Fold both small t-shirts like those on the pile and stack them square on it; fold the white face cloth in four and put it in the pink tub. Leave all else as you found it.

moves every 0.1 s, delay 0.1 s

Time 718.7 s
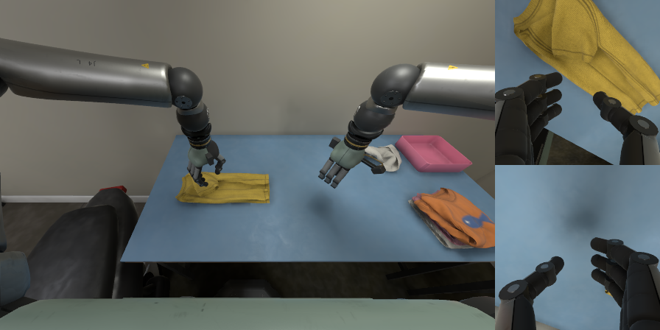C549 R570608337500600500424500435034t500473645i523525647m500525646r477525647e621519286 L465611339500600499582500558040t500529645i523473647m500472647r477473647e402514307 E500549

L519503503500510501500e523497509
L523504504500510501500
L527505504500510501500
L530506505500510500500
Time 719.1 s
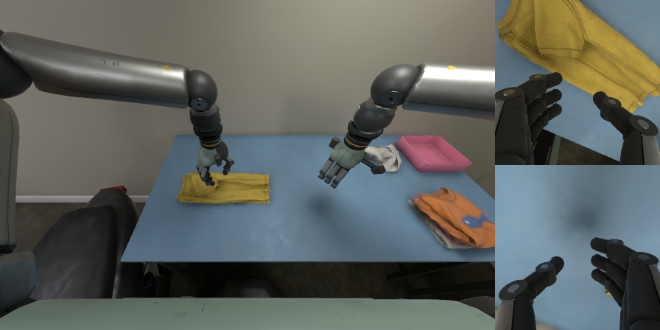C549 R570609337500600500424500435034t500473645i523525647m500525646r477525647e621519286 L473613341499600499589502545040t500529645i523473647m500472647r477473647e411513311 E500549

L532506506500510500500
L534506506500510501500
L534507506501510501500
L533507505501509500500
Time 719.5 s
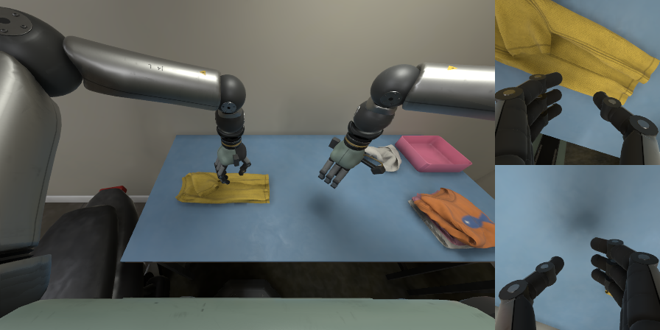C549 R570609337500600500424500435034t500473645i523525647m500525646r477525647e621519286 L487616344497600499595503531040t500529645i523473647m500472647r477473647e426514315 E500549

L532506505500509500500
L531506505500510501500
L527505505500510501500
L524504504500510500500
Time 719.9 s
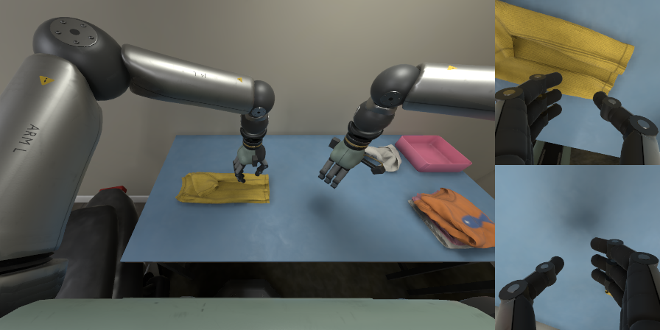C549 R570609337500600500424500435034t500473645i523525647m500525646r477525647e620519286 L502619346496600499599504516040t500529645i523473647m500472647r477473647e442517317 E500549

L518503503500510500500
L513502502501509501500
L507501501501506500500
hold
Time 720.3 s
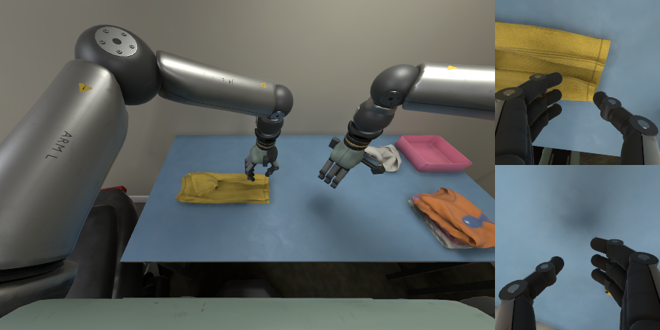C549 R570609337500600500424500435034t500473645i523525647m500525646r477525647e620519286 L510621348494600500600506501040t500529645i523473647m500472647r477473647e452519316 E500549

hold
hold
L500502499500500500500
L501506499
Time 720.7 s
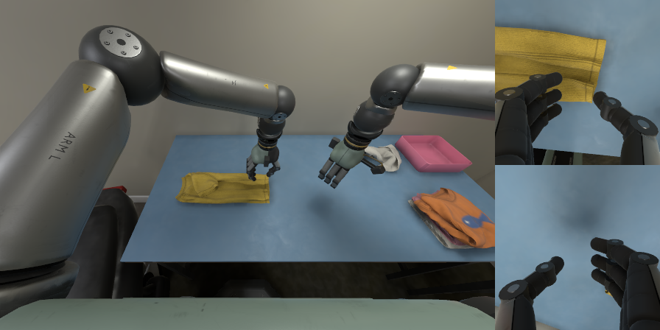C549 R570609337500600500424500435034t500473645i523525647m500525646r477525647e620519286 L511621348495600500600505499040t500529645i523473647m500472647r477473647e453519316 E500549

L502509498500501500500
L502512499
L503514499
L503515499500501500500t500499500i500501500m500501500r500501500
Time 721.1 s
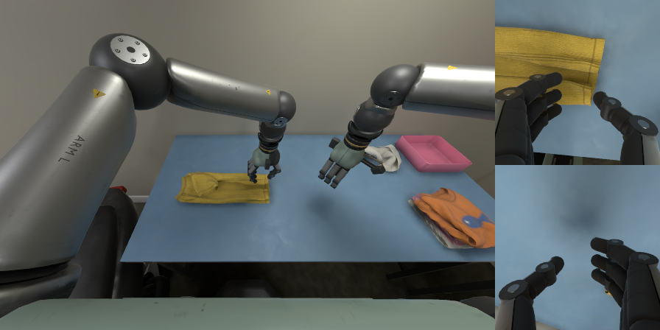C549 R570609337500600500424500435034t500473645i523525647m500525646r477525647e620519286 L512625348495600500600505498040t500529645i523473647m500472647r477473647e454521317 E500549

L503516499
L504516499500501500500
L504516499
L503516499500501500500m500501500
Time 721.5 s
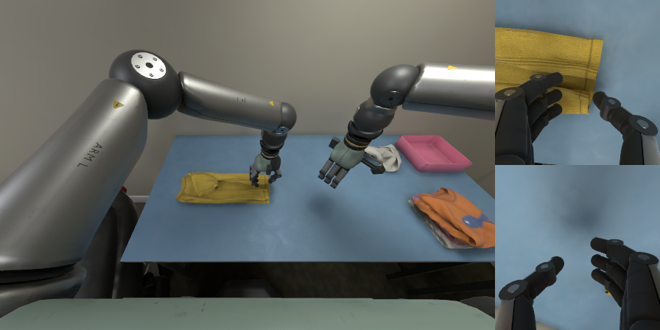C549 R570609337500600500424500435034t500473645i523525647m500525646r477525647e620519286 L514632348495600500600505497038t500529645i523473647m500473647r477473647e457526318 E500549

L503514499
L503512499
L502509499500501500500
L501507499
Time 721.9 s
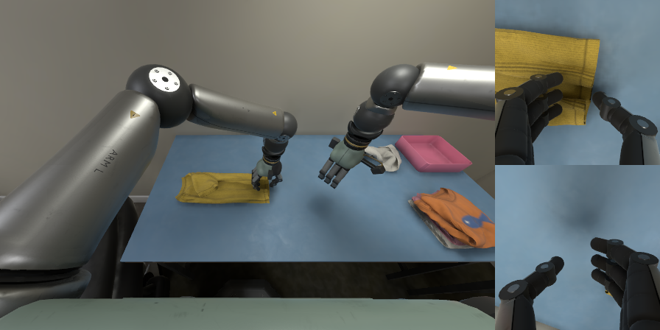C549 R570609337500600500424500435034t500473645i523525647m500525646r477525647e620519286 L516639348494600500600506496037t500529645i523473647m500474647r477473647e460531318 E500549

L500504499
hold
hold
hold
hold
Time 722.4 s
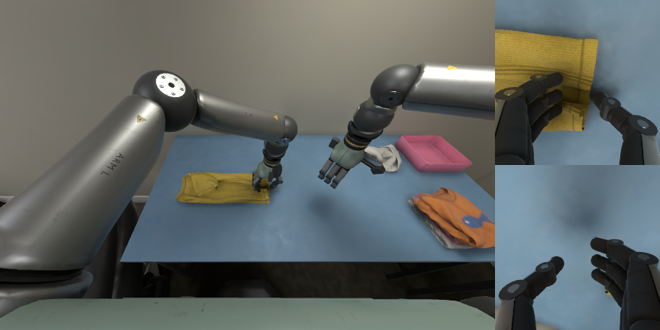C549 R570609337500600500424500435034t500473645i523525647m500525646r477525647e620519286 L517641348494600499600506495037t500529645i523473647m500474647r477473647e461532318 E500549

hold
L499500499
L499501499
L498502499
L498502499
L499502499
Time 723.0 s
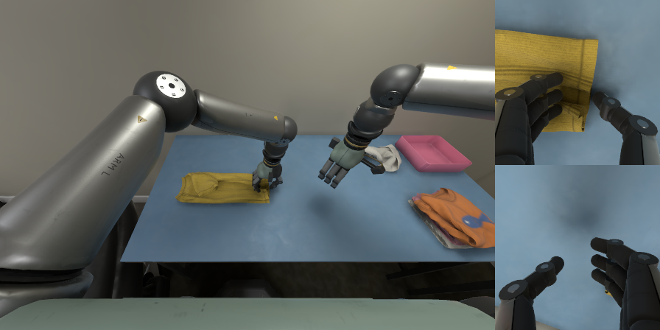C549 R570609337500600500424500435034t500473645i523525647m500525646r477525647e620519286 L516642348494600499600506495037t500529645i523473647m500474647r477473647e461533318 E500549

hold
L499501498
hold
L499501499
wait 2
